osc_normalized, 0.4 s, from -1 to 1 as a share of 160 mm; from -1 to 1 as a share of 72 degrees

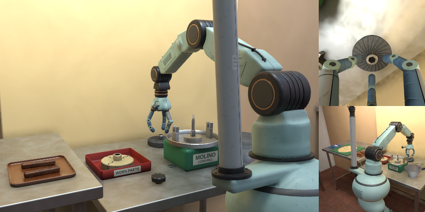R 621 14 873, 0 0 -100, 96 27 0, 55, tips 0 -36 146, 31 18 146, -31 18 146. Base. Camera -623 664 1232, 87 -45 -18, -46 -89 1

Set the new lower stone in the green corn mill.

[-0.008, 0.000, -0.182, 0.000, 0.000, 0.000, 0.55, 0.000, 0.081, 0.000, -0.066, -0.040, 0.000, 0.067, -0.039, 0.000, 0.000, 0.000, 0.000]
